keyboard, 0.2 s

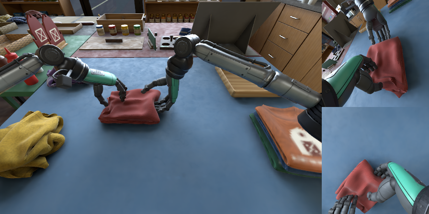R -36 331 375, -84 55 1, 55 84 -1, 61, tips 15 9 124, 21 84 125, 4 87 125, -13 85 121, -28 87 109. L -176 344 374, 5 100 2, -89 5 -46, 45, tips 15 -17 125, 21 -77 126, 4 -77 125, -12 -78 122, -27 -79 109. Base. Head 0 30. Camera 378, 0 71 70, 100 0 0

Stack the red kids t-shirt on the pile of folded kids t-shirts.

R> a4 z3 middle 0 -1 0 L> x1
